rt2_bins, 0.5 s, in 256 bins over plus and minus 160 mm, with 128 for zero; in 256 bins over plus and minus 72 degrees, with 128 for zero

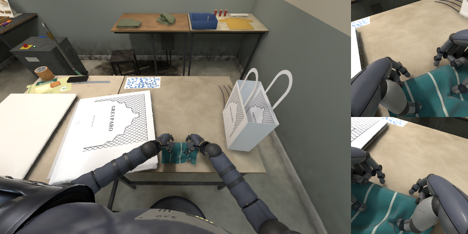R 466 11 21, -7 42 -90, 98 17 1, 41, tips 15 8 124, 15 85 126, 6 44 74, -10 40 66, -22 39 60. L 450 98 20, 7 -42 -90, -99 -17 0, 40, tips 15 -9 124, 15 -84 125, 6 -44 74, -10 -40 66, -22 -39 59. Base. Camera 123 14 742, 59 12 -80, 19 -98 0

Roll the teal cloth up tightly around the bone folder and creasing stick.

0 128 128 128 128 128 128 225 128 142 128 128 111 128 128 128 128 128 128 128 128 128 128 128 128 128 128 128 128 227 128 114 128 128 145 128 128 128 128 128 128 128 128 128 128 128 128 128
